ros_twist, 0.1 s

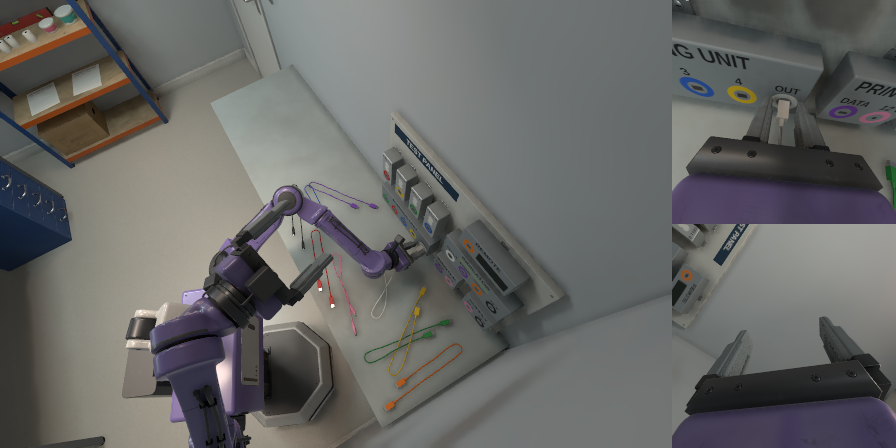R 407 62 785, 71 69 -16, -43 60 68, 94. L 693 275 103, 80 33 -49, 38 -92 0, 33. Base. Camera 484 -160 1235, -5 46 -89, 99 -11 -12

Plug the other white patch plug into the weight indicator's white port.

right_twist: {linear: {x: 0.000, y: 0.000, z: 0.000}, angular: {x: 0.00, y: 0.00, z: 0.00}}
right_gripper: {position: 0.094}
left_twist: {linear: {x: -0.065, y: -0.022, z: 0.017}, angular: {x: 0.00, y: 0.00, z: 0.00}}
left_gripper: {position: 0.033}
cmd_vel: {linear: {x: 0.000, y: 0.000}, angular: {z: 0.00}}
